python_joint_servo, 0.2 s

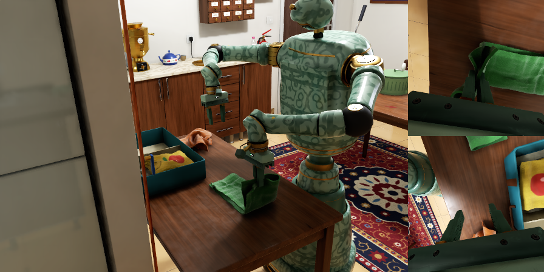R joints 97 57 -97 119 118 -91 -1, 414 -213 981, 0 16 -99, 100 -1 -1, 50. L joints 80 40 -87 95 108 -105 89, 495 212 904, 0 6 -100, 1 -100 -6, 6. Torso joints 342. Base. Camera 1121 1073 1520, -41 -83 -38, -89 46 -5
right.servo_j([1.693, 0.989, -1.693, 2.080, 2.063, -1.584, -0.016])
right.gripper.move(0.050)
left.servo_j([1.404, 0.695, -1.518, 1.659, 1.886, -1.828, 1.556])
left.gripper.move(0.006)
torso.move(0.342)
base.move(0.000, 0.000, 0.000)

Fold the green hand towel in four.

left.servo_j([1.451, 0.625, -1.546, 1.646, 1.933, -1.879, 1.638])
